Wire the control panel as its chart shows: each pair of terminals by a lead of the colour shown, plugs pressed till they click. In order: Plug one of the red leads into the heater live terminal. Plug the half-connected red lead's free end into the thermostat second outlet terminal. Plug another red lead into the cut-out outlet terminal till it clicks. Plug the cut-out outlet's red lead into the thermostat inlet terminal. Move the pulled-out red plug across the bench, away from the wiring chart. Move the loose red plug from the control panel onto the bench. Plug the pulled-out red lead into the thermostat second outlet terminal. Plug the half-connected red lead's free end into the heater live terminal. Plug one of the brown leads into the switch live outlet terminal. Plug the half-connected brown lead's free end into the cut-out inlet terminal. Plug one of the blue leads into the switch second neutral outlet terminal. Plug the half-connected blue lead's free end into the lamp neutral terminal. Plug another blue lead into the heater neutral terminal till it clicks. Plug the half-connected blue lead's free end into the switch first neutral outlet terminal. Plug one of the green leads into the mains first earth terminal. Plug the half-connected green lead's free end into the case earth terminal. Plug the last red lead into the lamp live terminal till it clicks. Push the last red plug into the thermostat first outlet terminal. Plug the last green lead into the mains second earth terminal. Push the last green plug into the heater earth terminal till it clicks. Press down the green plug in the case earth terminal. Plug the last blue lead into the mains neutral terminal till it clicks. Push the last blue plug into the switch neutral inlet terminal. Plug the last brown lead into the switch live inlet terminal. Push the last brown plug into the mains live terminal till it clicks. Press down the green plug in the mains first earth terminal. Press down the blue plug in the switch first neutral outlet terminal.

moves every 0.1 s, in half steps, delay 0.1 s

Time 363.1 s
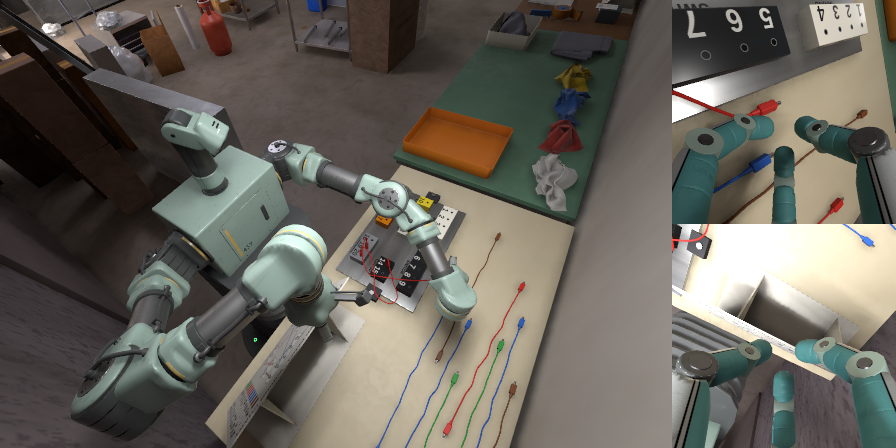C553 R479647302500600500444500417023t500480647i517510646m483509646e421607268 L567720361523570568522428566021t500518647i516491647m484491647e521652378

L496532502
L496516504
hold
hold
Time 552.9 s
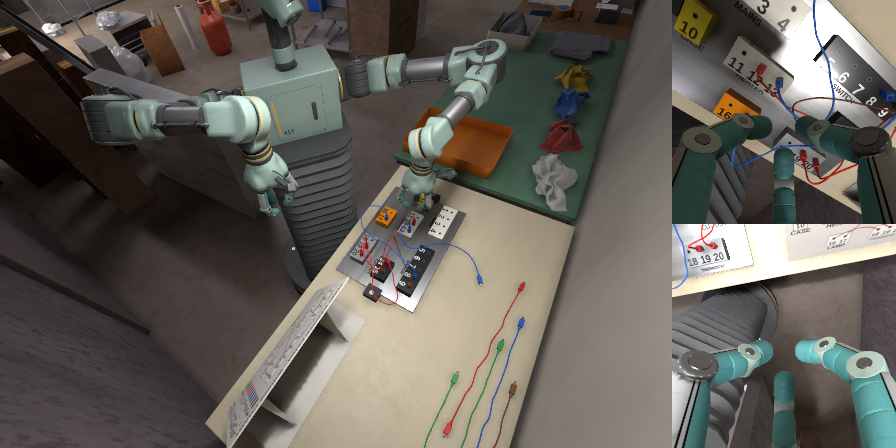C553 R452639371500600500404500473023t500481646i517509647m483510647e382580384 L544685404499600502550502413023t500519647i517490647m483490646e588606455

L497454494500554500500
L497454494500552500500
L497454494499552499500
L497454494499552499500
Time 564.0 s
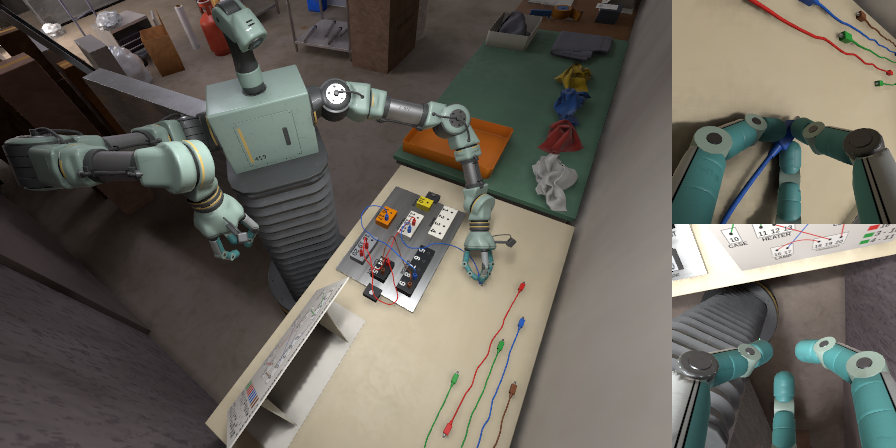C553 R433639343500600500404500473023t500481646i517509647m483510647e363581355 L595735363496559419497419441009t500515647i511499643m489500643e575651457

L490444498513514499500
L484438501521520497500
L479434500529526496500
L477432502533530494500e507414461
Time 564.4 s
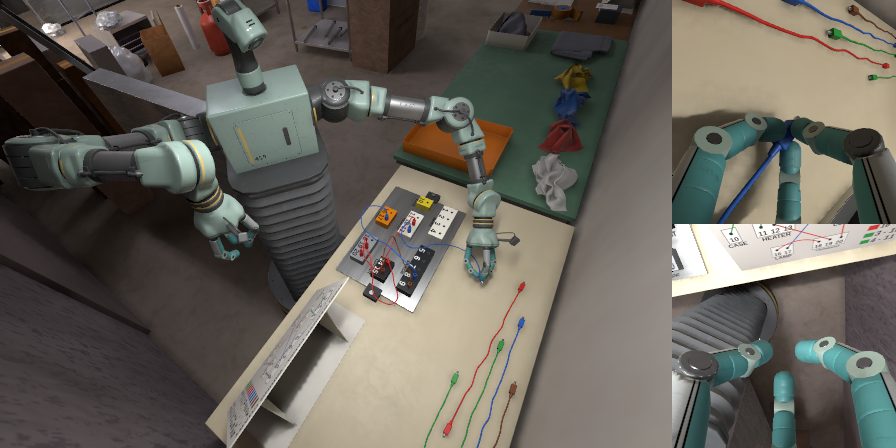C553 R433639343500600500404500473023t500481646i517509647m483510647e363581355 L594728362490565424492424436009t500515647i511499643m489500643e577641455

L474432502537532493500e503418456
L473434503539534492500e500424456
L470432503539534489500e493426454
L469432501539534486500e492432450
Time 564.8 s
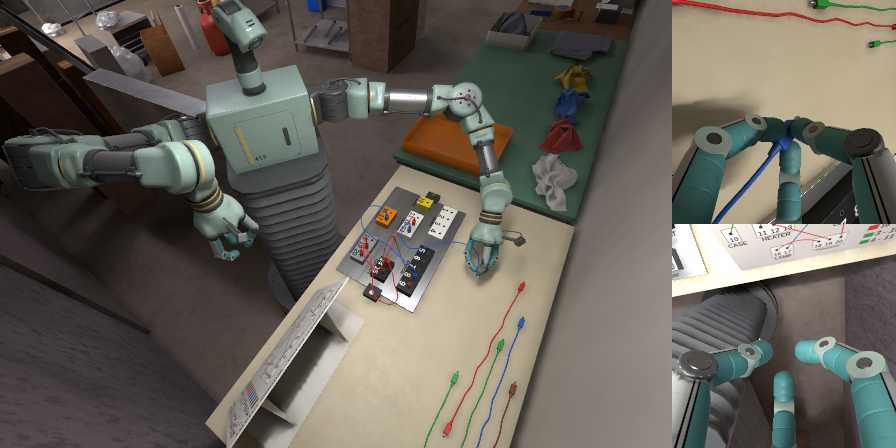C553 R433639342500600500404500473023t500481646i517509647m483510647e363580355 L590720363482576438480435427009t500515647i511499643m489500643e577631451

L466434501536534483500e489436456
L463436501536534483500e486440453
L457438501535534482500e485446454
L453442502533534480500e484450453
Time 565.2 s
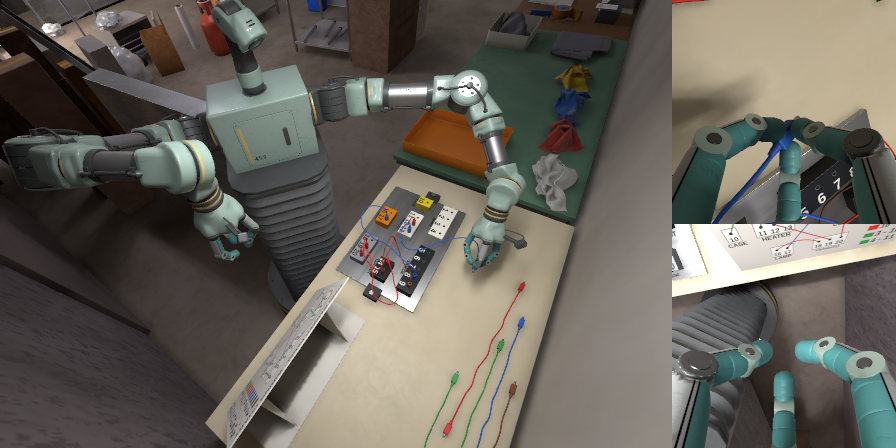C553 R433639342500600500404500473023t500481646i517509647m483510647e363581355 L585710364479588458461453421009t500515647i511499643m489500643e576620445

L462454503526526484500e486464461
hold
hold
hold
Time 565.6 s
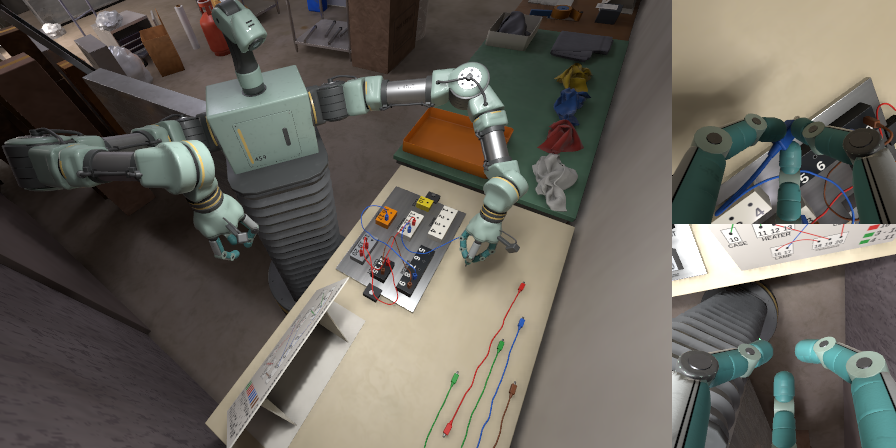C553 R433639342500600500404500473023t500481646i517509647m483510647e363581355 L579703364482595475445469422009t500515647i511499643m489500643e574613440

hold
hold
L477484502509512492500
L459472502519522485500
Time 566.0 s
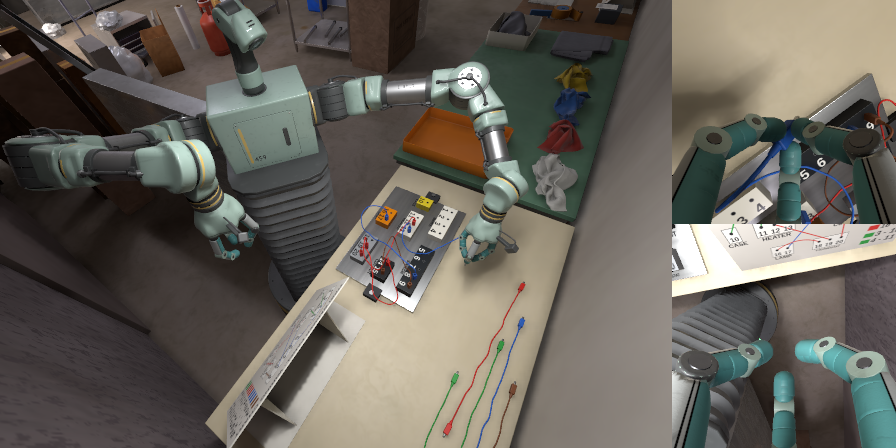C553 R433639343500600500404500473023t500481646i517509647m483510647e363581355 L579703364482595476445470422009t500515647i511499643m489500643e574613439

L442464502525530477500
L435466503528532474500
L433472504527532473500
L432478506527534473500e471472439
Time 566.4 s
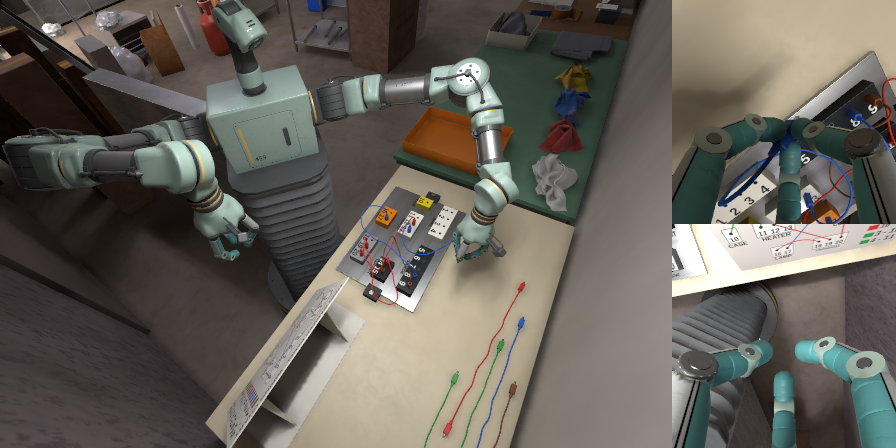C553 R433639342500600500404500473023t500481646i517509647m483510647e363581355 L571699365490599490431486429009t500515647i511499643m489500643e570606432

L429484505525534471500e470480438
L428490507524534470500e467484435
L428496507521534470500e465488432
L428502507520534468500e462492429
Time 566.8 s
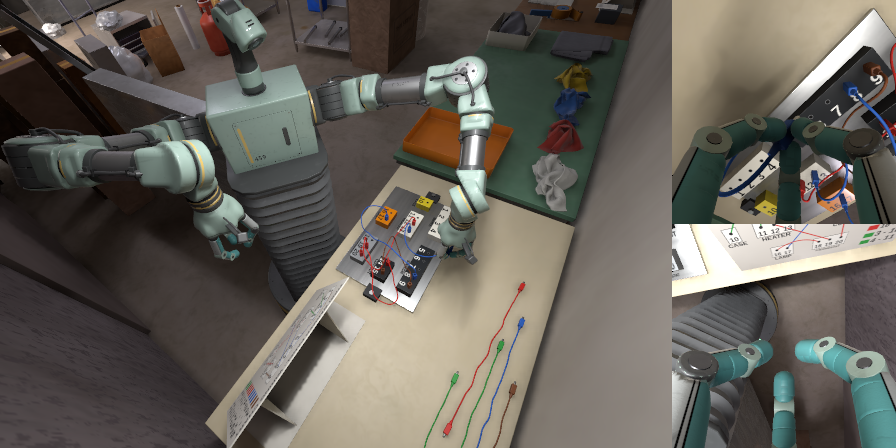C553 R433639343500600500404500473023t500481646i517509647m483510647e363580355 L563697366503600503420505440009t500515647i511499643m489500643e567603426

L428508507518534467500e459498426
L429518505517534465500e455510419
L435528506514534465500e454522417
L443540506514532465500e451530417
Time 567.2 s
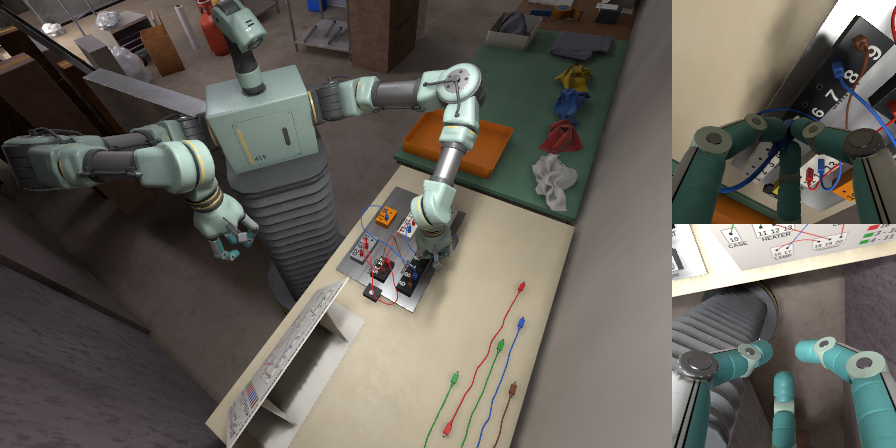C553 R433639343500600500404500473023t500481646i517509647m483510647e363580355 L552698367522597511413525458009t500515647i511499643m489500643e561602415

L457552504511532465500e453544419
L470562503510532466500e455558424
L483570502508526473500e473576444
L490572504505518482500e485584463
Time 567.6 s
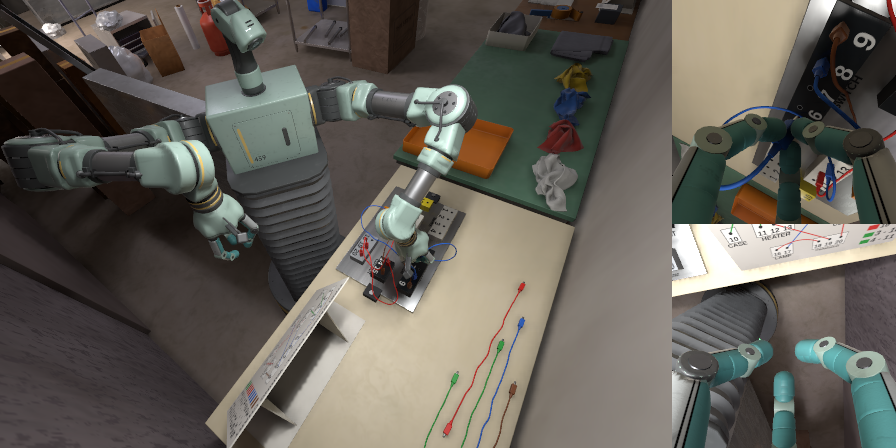C553 R433639342500600500404500473023t500481646i517509647m483510647e363580355 L546706367543590512414544476009t500515647i511499643m489500643e554608403

L496564504e501582483
L498552504e500562492
L500530503499502499500e504542499
Le501524499
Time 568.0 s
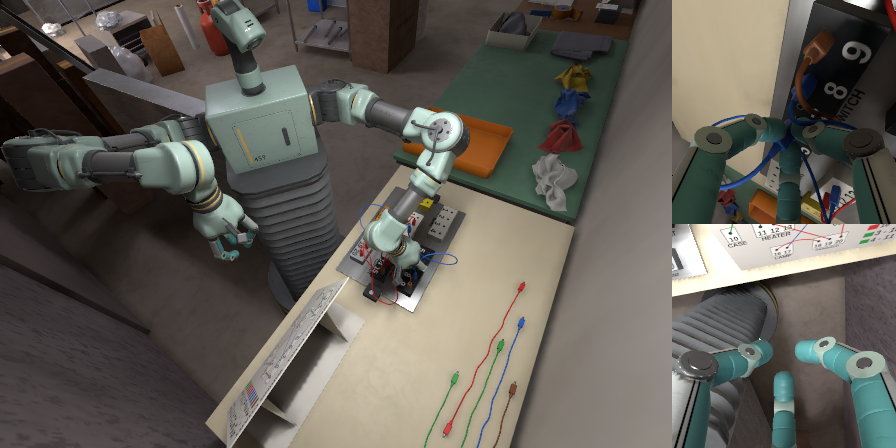C553 R433639342500600500404500473023t500481646i517509647m483510647e363581355 L545717367550586511416551483009t500515647i511499643m489500643e553621399

hold
hold
hold
hold
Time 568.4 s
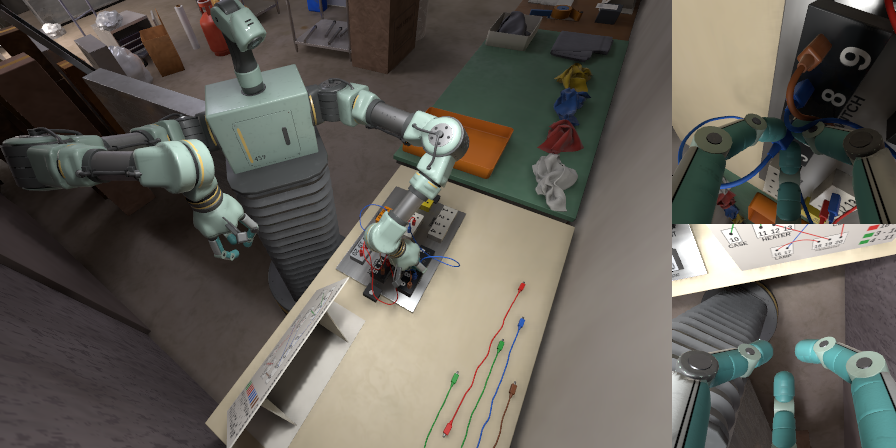C553 R433639343500600500404500473023t500481646i517509647m483510647e363580355 L545718367551586510416552484009t500515647i511499643m489500643e553622399

hold
L500498503
hold
L501500501
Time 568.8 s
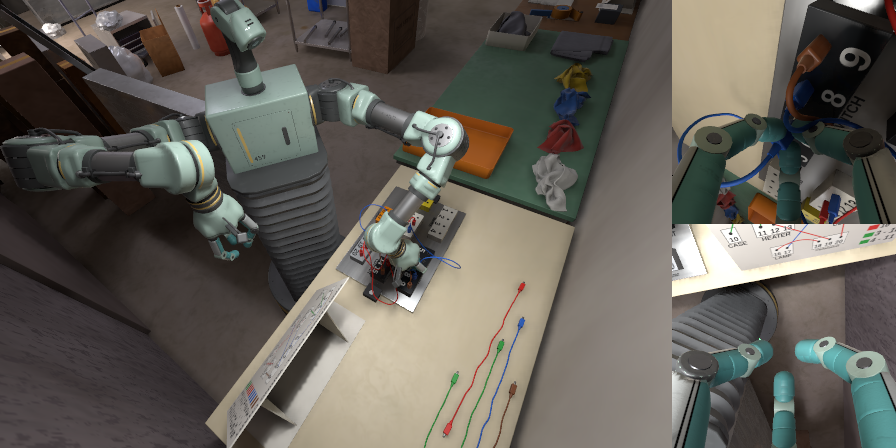C553 R433639342500600500404500473023t500481646i517509647m483510647e363580355 L545718367550586510416551484009t500515647i511499643m489500643e554622399

hold
hold
L500498503
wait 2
L501500507502500493500
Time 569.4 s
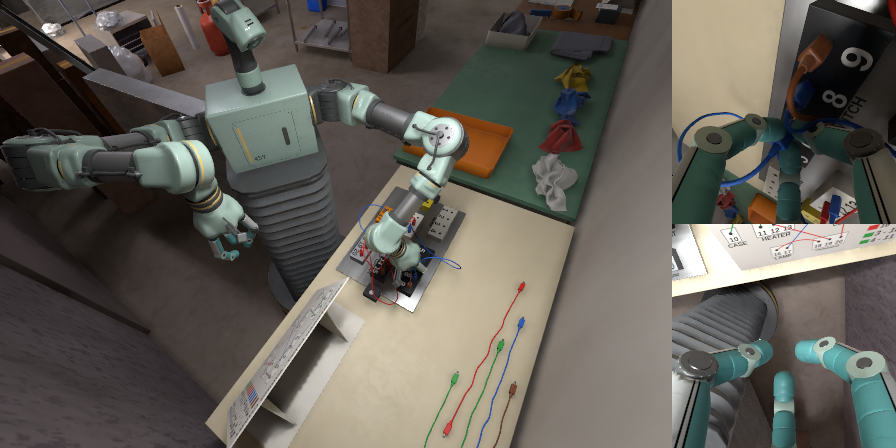C553 R433639342500600500404500473023t500481646i517509647m483510647e363580355 L545719367550586510416551484009t500515647i511499643m489500643e554622399

L502504509502500487500
L502508509504500483500
L501508507504500483500
L500506503
